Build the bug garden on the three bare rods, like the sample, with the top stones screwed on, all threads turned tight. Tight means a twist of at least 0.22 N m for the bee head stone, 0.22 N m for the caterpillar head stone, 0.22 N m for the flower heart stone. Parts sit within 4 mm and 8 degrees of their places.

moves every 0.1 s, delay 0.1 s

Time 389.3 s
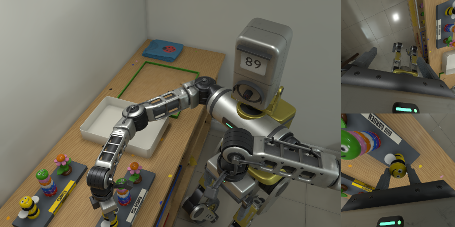C543 R446738376500600500540500408043e468686445 L534668348500600500440500580110e604627334

R500500501500552500500
R500500501500552500500
R500500501500552500500
R500500501500552500500
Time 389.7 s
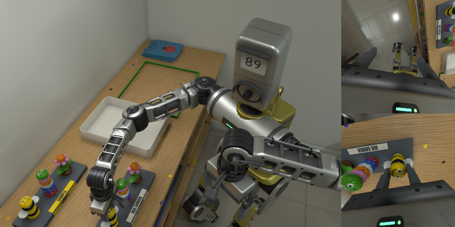C543 R446738376500600500464500407043e468687444 L534668348500600500440500580110e604627334

R500500501500552500500
R501500501500553500500
R501500501500553500500
R501500502500552500500
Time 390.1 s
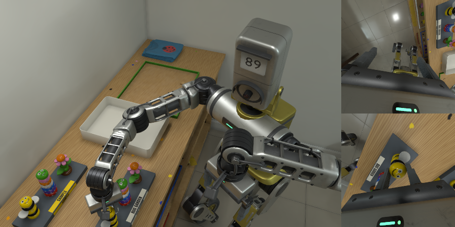C543 R446738376500600500408500461043e468688444 L534668348500600500440500580110e604627334

R501499502500552500500
R501499502500552500500
R502499501500552500500
R502499501500552500500
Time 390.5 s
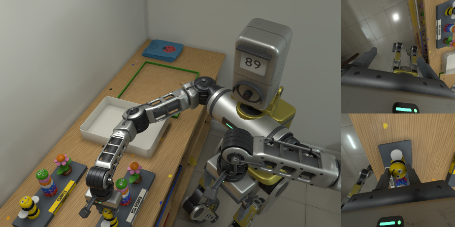C543 R446738376500600500407500537043e468689444 L534668348500600500440500580110e604627334

R502499501500552499500
R502499501500552499500e501506499
R502499501500552499500
R502499501500552499500
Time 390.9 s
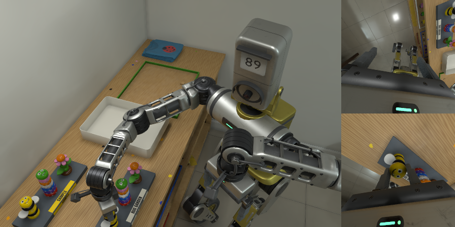C543 R445738376499600500461500592043e468690444 L534668348500600500440500580110e604627334

R502499500500552499500
R502499500500552499500
R502499500500552499500
R502499500500552500500
